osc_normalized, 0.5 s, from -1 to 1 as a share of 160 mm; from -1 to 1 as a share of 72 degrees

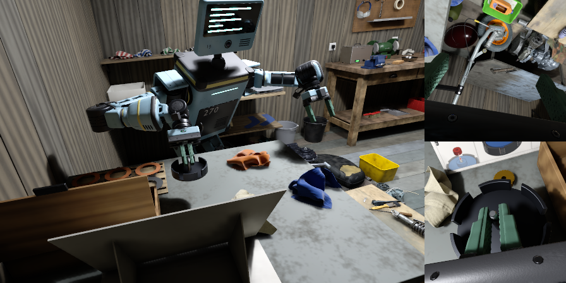R 481 -426 151, 72 -33 -61, -42 -91 0, 11. L 589 194 172, 52 -8 -85, 14 99 -1, 110. Base. Camera 1129 -789 558, -74 53 -42, 61 79 -7

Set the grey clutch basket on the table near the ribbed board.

[-0.121, 0.132, -0.293, 0.003, 0.001, 0.220, 1.00, 0.000, 0.000, 0.000, 0.000, 0.000, 0.000, -1.00, 0.000, 0.000, 0.000]
